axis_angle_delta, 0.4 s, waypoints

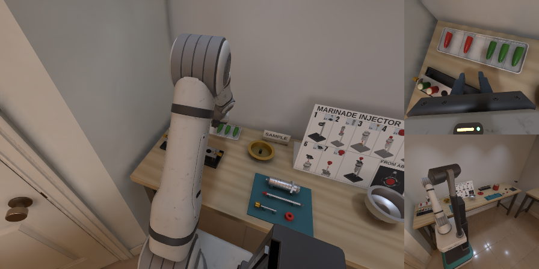R 179 -577 116, 31 -34 -89, -90 -41 -16, 31. Base. Head -67 43. Camera -44 73 693, 28 -67 -68, -92 -39 0

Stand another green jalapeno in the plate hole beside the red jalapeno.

position: -1.5 -10.7 -4.1; rotation: 0.42 0.40 -0.82 27.2
base: 0.0 0.0 0.0
